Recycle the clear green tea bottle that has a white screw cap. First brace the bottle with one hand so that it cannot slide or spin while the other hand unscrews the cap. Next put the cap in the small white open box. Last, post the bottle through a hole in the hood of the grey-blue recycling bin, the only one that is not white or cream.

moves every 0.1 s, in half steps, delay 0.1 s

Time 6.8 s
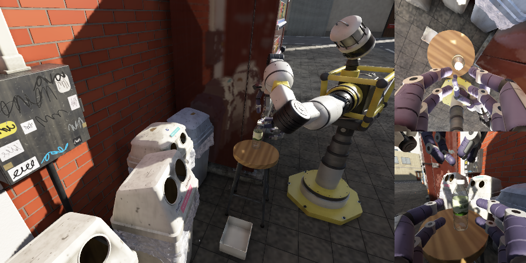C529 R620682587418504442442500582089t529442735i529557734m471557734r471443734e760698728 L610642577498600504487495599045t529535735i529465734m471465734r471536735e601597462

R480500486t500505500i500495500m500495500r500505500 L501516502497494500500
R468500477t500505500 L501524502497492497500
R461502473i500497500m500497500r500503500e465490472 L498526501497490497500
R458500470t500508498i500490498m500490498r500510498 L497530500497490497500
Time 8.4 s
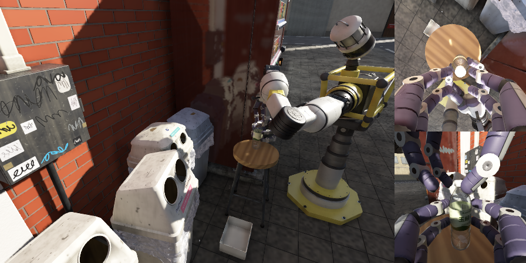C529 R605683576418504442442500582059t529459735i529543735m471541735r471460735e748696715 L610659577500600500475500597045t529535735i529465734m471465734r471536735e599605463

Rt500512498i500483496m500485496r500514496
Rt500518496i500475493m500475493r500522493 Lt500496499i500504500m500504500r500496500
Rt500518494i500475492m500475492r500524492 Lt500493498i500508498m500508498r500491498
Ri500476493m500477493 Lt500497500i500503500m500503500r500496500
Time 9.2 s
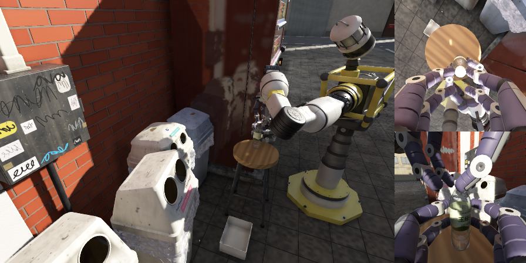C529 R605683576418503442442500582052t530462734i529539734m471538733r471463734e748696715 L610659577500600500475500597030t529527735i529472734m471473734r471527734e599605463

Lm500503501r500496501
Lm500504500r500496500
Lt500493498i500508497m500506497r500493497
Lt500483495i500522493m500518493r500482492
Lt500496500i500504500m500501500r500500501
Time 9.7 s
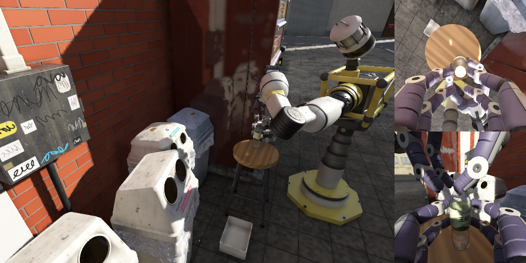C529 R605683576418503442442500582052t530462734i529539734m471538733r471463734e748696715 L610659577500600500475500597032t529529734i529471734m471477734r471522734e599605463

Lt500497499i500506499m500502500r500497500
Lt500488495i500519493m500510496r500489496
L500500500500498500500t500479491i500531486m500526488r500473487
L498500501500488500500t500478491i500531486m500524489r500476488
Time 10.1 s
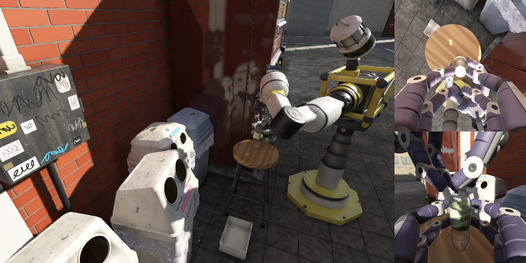C529 R605683576418503442442500582052t530462734i529539734m471538733r471463734e748696715 L610659577500600500475500597026t529526734i529474734m471485731r471513731e599605463

L498500504500476500500t500477491i500533486m500522490r500478490
L496500508500462500500
L493498511500448500500
L489498515500428500500
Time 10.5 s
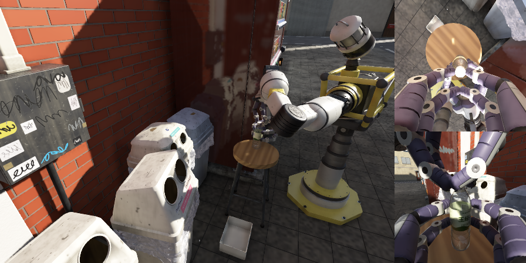C529 R605683576419503442442500582052t530462734i529539734m471538733r471463734e748696715 L610659578500600500459500591024t529525734i529475733m471489730r471509730e600600463

L485498516500414500500e505456503
L480498514503402500500e508466506
L476500512503396500500e511464501
L475498508501398502500e512466498
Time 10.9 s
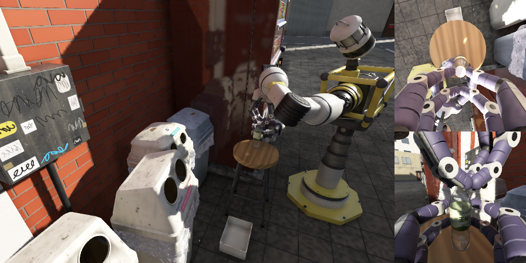C529 R605683576419504442442500581052t530462734i529539734m471538734r471463734e748696715 L606659581500600499408500540024t529525734i529475733m471489730r471509730e602585465

L473500502501396502500
L475498495501398502500
L477498491501398502500
L478498487501398502500
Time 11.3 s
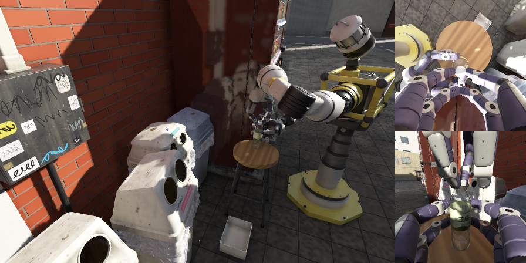C529 R605683576419504442442499582052t530462734i529539734m471538734r471463734e748696715 L601659582500600500404500472024t529525734i529475733m471489730r471509730e605580464

L481498484500400500500e527468485
L485498479500398500500e535456486
L491498477500398500500e543448482
Rt500518494i500478494 L494498474500398503500
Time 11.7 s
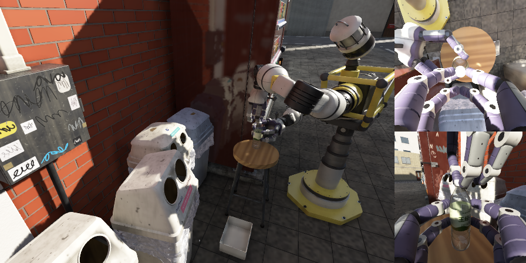C529 R605683576419503442442499582052t530462734i529539734m471538734r471463734e748696715 L597659578501600500454500411024t529525734i529475733m471489730r471509730e611573461

L499498474500394503500
R500500500 L505498475500396500500
L509498474500398500500e563426497
L513498478501400502500e568422503
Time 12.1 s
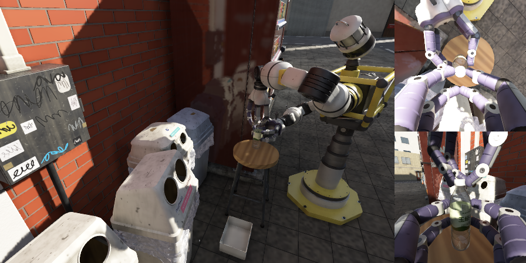C529 R605683576419503442442499581052t530462734i529540734m471538734r471463734e748696715 L596659573500600500534500406024t529525734i529475733m471489730r471509730e622559459

L519498482501398502500e569422510
L521500485500400500500e565422518
L525498489500398500500e566420528
L527498495501394502500e568416537
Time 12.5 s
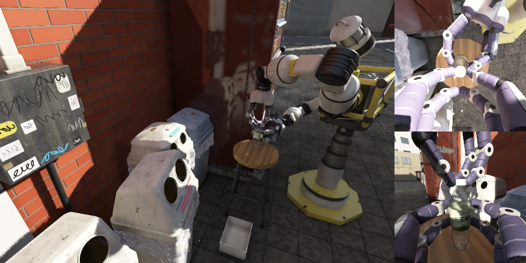C529 R605683576419503442442500582052t530462734i529540734m471538734r471463734e748696715 L601658568500600499594500467024t529525734i529475733m471489730r471509730e640536464

L527498501503392500500e570412548
L526498506503394500500e569414562
L523496509502400499500e554436554
L520494512500410500500e517484514
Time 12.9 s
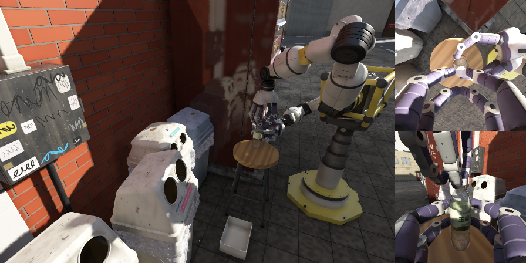C529 R605683576418503442442500582052t530462734i529540734m471538734r471463734e748696715 L606658568500600500592500538024t529525734i529475733m471489730r471509730e651521474

L513494512503428500500t501477490i499532486r500479489e485522479
L508498509503448500500i499532486e477528473
L506496508502466499500i499532486e480524480
L504500505500486497500i499532486e487514490
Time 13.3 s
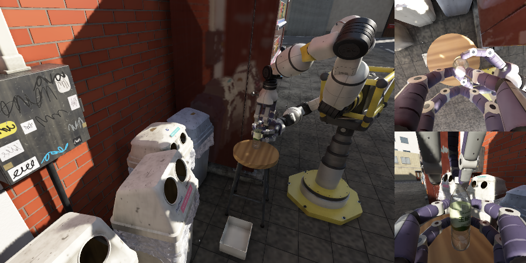C529 R605683576418504442442500582052t530462734i529540734m471538734r471463734e748696715 L609657571499600500553501585024t530525734i529475733m471489730r471509730e651520474

Li499532486
hold
L498500501500500500500
hold
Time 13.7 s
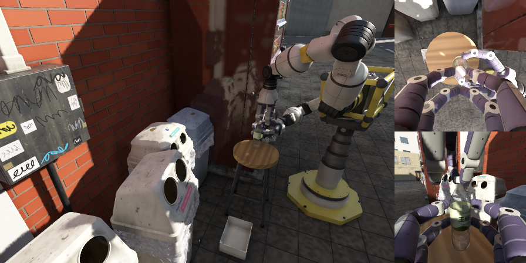C529 R605683576418504442442500582052t530462734i529540734m471538734r471463734e748696715 L610657571500600500551500586024t530525734i529475733m471489730r471509730e650521474

L500500500
L498496494e497512484
L489482481e491544450
L478472461e485576418
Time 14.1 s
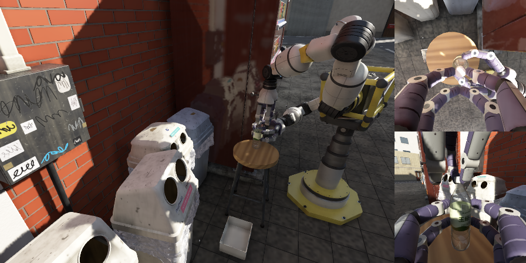C529 R605683576418504442442500582052t530462734i529540734m471538734r471463734e748696715 L609657571500600500550500586024t530525734i529475733m471489730r471509730e650522473

L465476440500498500500e498574418
L458484428e521546438
L451498418497498500500
L445516405496498501500
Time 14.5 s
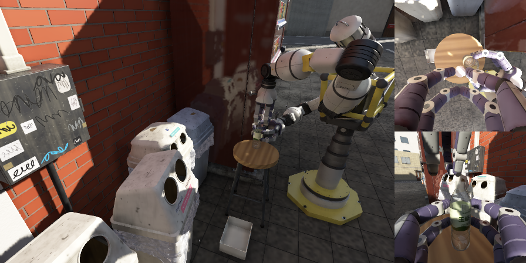C529 R605683576418504442442500582052t530462734i529540734m471538734r471463734e748696715 L603652560501600502550498587024t530525734i529475733m471489730r471509730e651537455

L443538402496496501500
L448556405
L451570411
L453580417494498505500
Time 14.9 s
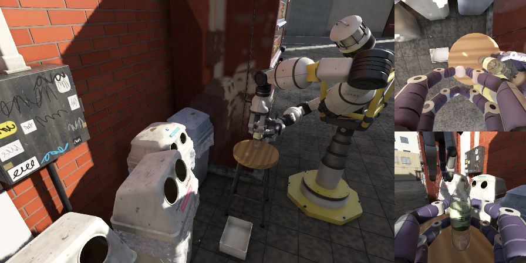C529 R605683576418504442442500582052t530462734i529540734m471538734r471463734e748696715 L591659539502600502548497588024t530525734i529475733m471489730r471509730e657544446

L457584424494496505500
L463590429
L463596432
L465600438497498505500
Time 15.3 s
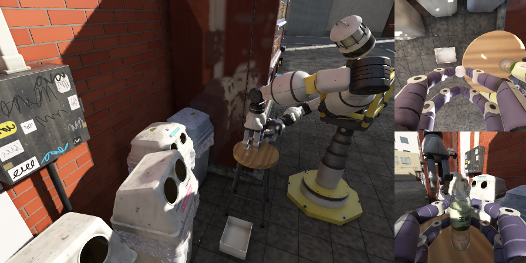C529 R605683576418504442442500582052t530462734i529540734m471538734r471463734e748696715 L581678522502600502547498588024t530525734i529475733m471489730r471509730e656549444

R500496500 L468602441
R500486500 L471606441497498505500
R498476501503500503500e486476512 L473606447
R500470503509498508500e480462520 L474608451497498505500
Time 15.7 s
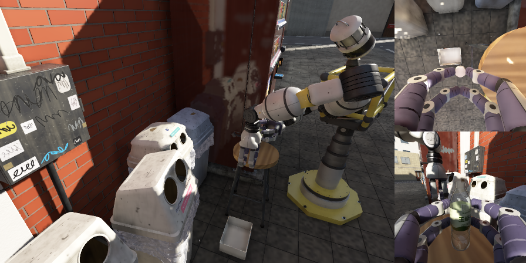C529 R605682576418504442442500582052t530462734i529540734m471538734r471463734e747696715 L574701509502600502545498589024t530525734i529475733m471489730r471509730e648555443

R500474503519498513500t500518494m500479495r500522494 L474610454
R501484504524498516500 L478612456497498503500
R501492504526498518500 L481612459
R498494507527498519500 L480616462498498504500
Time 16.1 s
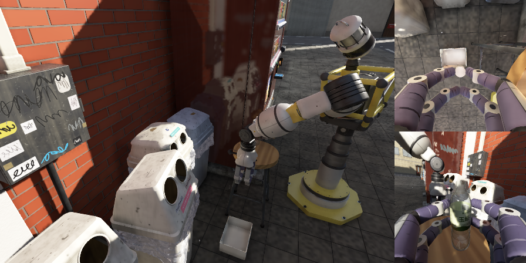C529 R605676577419504442442484580052t530462734i529540734m471539734r471463734e743687720 L568725500502600501544498590024t530525734i529475733m471489730r471509730e637564443

R500492506527498519500e487464519 L483616465e450556509
R501492504527498519500e484460519 L484618466497498505500e448562510
R501492504526498518500e484460519 L485620470e446566514
R500492506526498518500e486460517 L488618473
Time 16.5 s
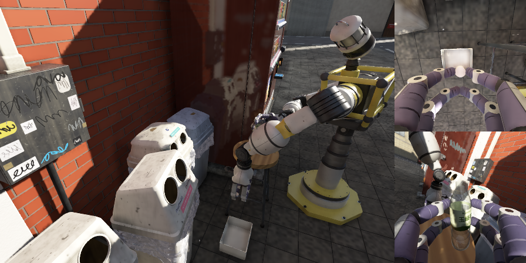C529 R605675578418504442446460574052t530462734i529540734m471539734r471463734e741680724 L564751492502600501543498590024t530525734i529475733m471489730r471509730e625578445

R500494506526498518500e487460516 L491618477498498504500
R500492506527498519500e486458514 L492622478
R500494506526498518500e486458514 L494624484497498503500
R500492506526498518500e486456514 L497622490
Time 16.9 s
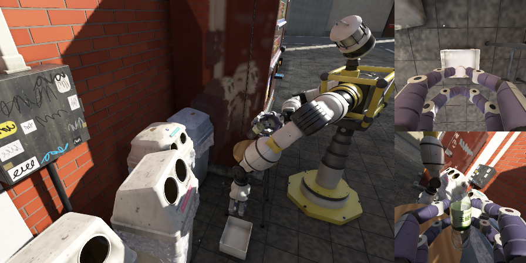C529 R605673580418504442454436561052t530462734i529540734m471539734r471463734e737669728 L561781487502600501542498591024t530525734i529475733m471489730r471509730e611600451

R500492506526498518500e486456512 L500620497498498504500
R501492504527498519500e486454512 L505624503498498504500
R500494506523498517500e488458510 L508612509
R500494506520498514500 L510594512497498505500
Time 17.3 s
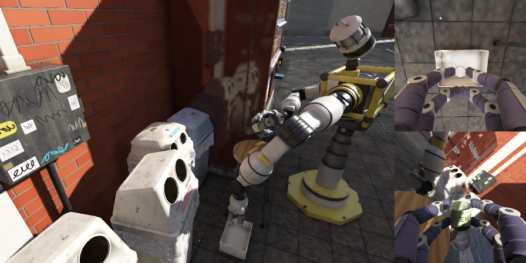C529 R605672581419504442462421548052t530462734i529540734m471539734r471463734e735662730 L561804487502600501540498592024t530525734i529475733m471489730r471509730e604615456

R500496503516500510500 L509570511
R500496500510500505500 L508546506
R501498502505500503500 L503524503
L500508500
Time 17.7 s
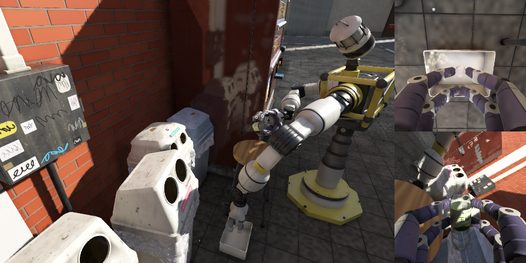C529 R605670581419504442469412537052t530462734i529540734m471539734r471463734e733656731 L563820490500600500539500592024t530525734i529475733m471489730r471509730e600628461

L500502500500500500500
hold
hold
hold
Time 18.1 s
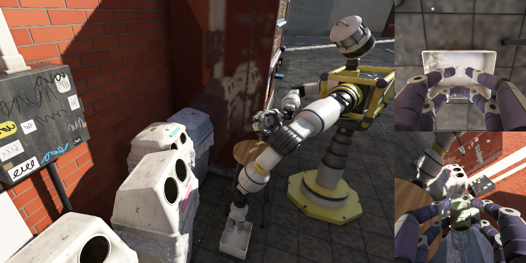C529 R605671582418504442470412537052t530462734i529540734m471539734r471463734e733655732 L563822490500600500539500592024t530525734i529475733m471489730r471509730e600629462

L502516496
L501534492500498500500
L502556493
L500568494
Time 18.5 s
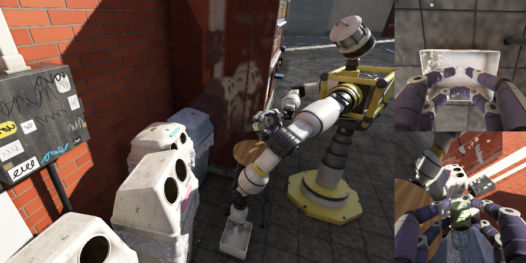C529 R605671582418504442470412537052t530462734i529540734m471539734r471463734e733655732 L563827489501600500539500592024t530525734i529475733m471489730r471509730e599632463

L500574497
L500572497
L497558500
L497544500t499482493i501524491m500516493r500484492
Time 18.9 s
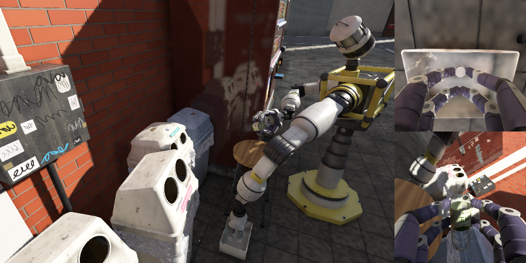C529 R605671582418504442470412537052t530462734i529540734m471539734r471463734e733655732 L564843488501600501538499592024t530525734i529475733m471489730r471509730e598646468

L499528498t500494498i500509498m500506498r500494498
L499516498t500501500i500499500m500499500r500501500
Lt501503500i500497500m500497500r500503500
Lt500505500i500496500m500495500r500505500
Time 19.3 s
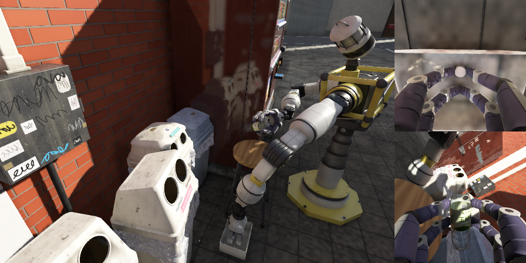C529 R605670582418504442470412537052t530462734i529540734m471539734r471463734e733655731 L564848488500600500539500592028t530527734i529473734m471488731r471511731e599653471

Lt500508500i500492500m500485502r500517502
Li500494500m500484503r500518503
Lt500501500i500498500m500487503r500515503
L500496500m500493502r500508502
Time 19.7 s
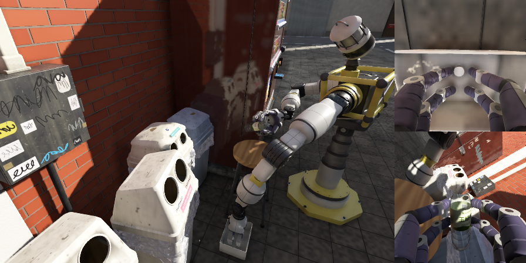C529 R605670582418504442470412537052t530462734i529540734m471539734r471463734e733655731 L563848488500600500539500592043t530534734i529466734m471472733r471528733e599653471

L500474500m500496501
L498446501
R500498500 L494412500
L493390498502500496500r500501500
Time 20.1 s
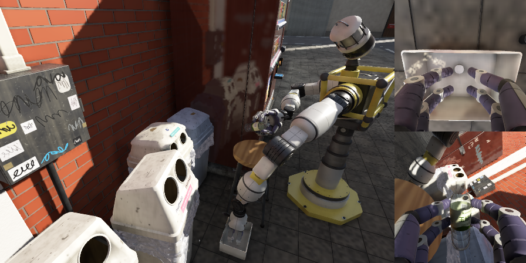C529 R605670582418504442470412537052t530462734i529540734m471539734r471463734e733655731 L563840488499600500539500592039t530532734i529467734m471468734r471532734e598647469

L485380495506500492500
L475380498509502489500t500507500i500493500m500493500r500507500
L469382503512502487500t500519500i500481500m500481500r500519500
L467380510513502484500t500521500i500478500m500478500r500522500
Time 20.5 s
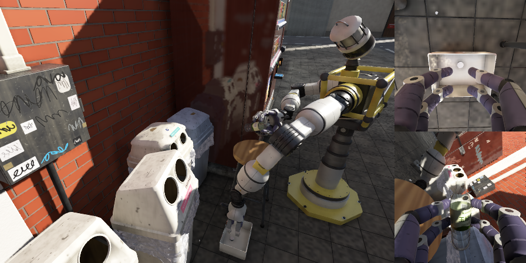C529 R605670581419504442470412537052t530462734i529540734m471539734r471463734e733656731 L559814488503600503539496592047t530537734i529464734m471464734r471536734e601626461

L466380518511502485500
L471386527512504487500i500493500
L473384533511502488500
L476386536511502488500e523460481
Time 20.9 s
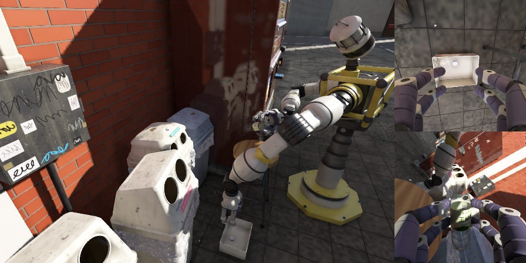C529 R605670582418504442470412537052t530462734i529540734m471539734r471463734e733656731 L553788492511599511541486590084t530555734i529445734m471445734r471555734e605610456

L477388541511502488500e524468479
L481390542509502489500
L480388548509502489500
L483388551509502489500
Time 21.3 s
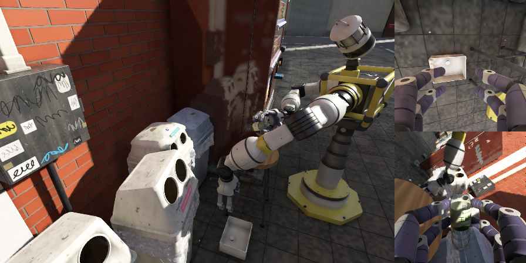C529 R605670581418504442470412537052t530462734i529540734m471539734r471463734e733655731 L548763501517597516541478589084t530555734i529445734m471445734r471555734e610600451

L484390555511502488500
L488392557510502487500
L488392560509504489500
L489394562509504489500
